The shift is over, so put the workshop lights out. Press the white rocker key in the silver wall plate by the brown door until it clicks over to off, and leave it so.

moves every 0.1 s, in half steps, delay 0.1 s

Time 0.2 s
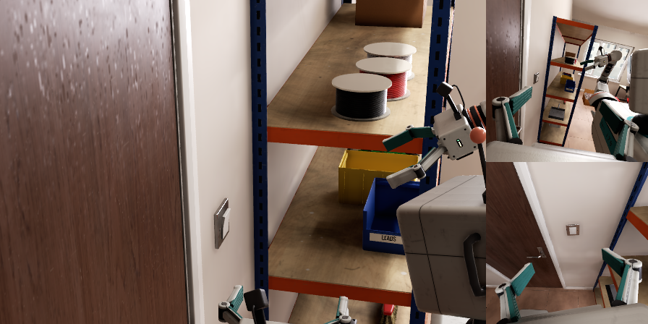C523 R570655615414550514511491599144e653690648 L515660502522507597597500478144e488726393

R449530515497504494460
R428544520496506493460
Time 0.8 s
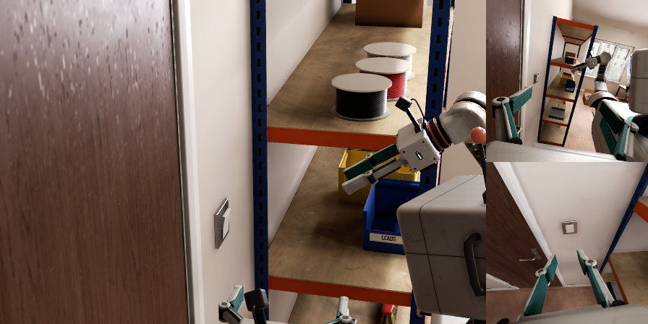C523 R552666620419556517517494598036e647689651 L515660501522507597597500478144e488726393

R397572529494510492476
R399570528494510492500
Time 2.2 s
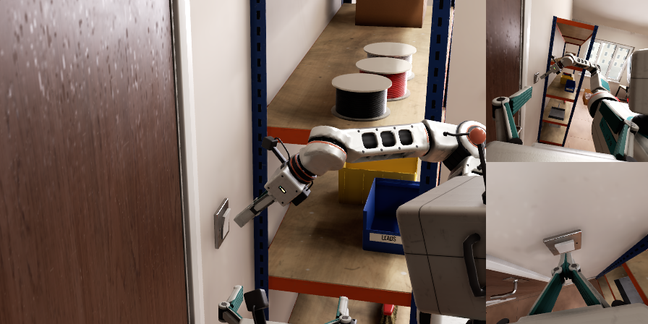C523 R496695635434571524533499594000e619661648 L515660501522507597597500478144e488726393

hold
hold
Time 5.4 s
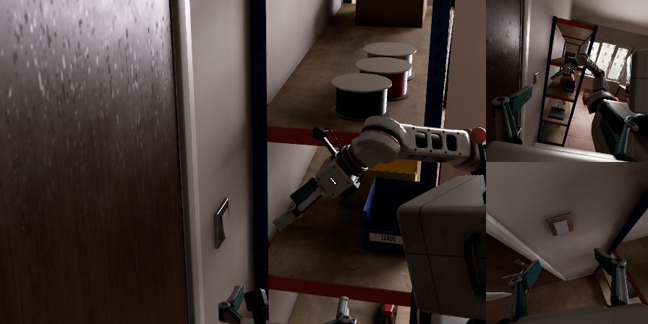C523 R522687628432569523533500595132e637671649 L515660501522507597597500478144e488726393

hold
hold
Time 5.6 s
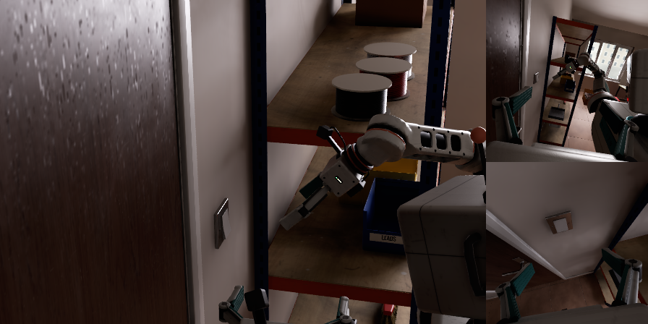C523 R524686628432570523533500595144e637672649 L515660502522507597597500478144e488726393

hold
hold
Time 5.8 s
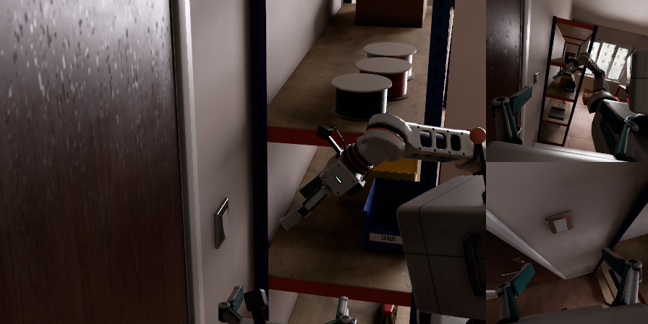C523 R524686628433570523533500594144e637672649 L515660501522507597597500478144e488726393

hold
hold
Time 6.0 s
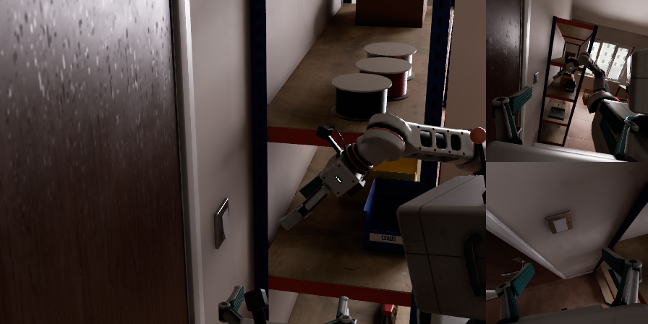C523 R524686628433570523533500594144e637671649 L515660501522507597597500478144e488726393

hold
hold
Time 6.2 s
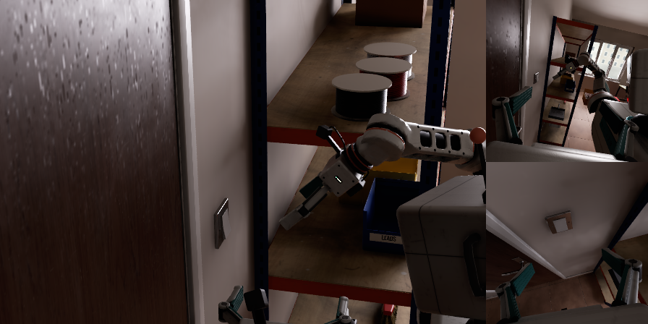C523 R524686628433570523533500594144e637671648 L515660501522507597597500478144e488726393

hold
hold
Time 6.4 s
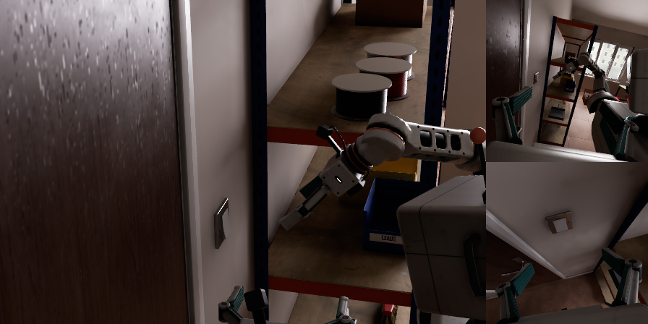C523 R524686628433570523533500594144e637671648 L515660501522507597597500478144e488726393

hold
hold
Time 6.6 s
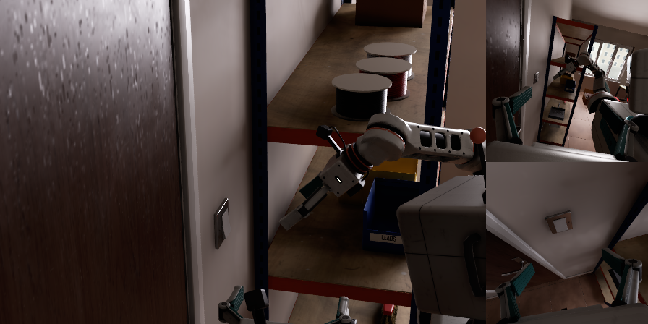C523 R524686628433570523533500594144e637671648 L515660501522507597597500478144e488726393

done
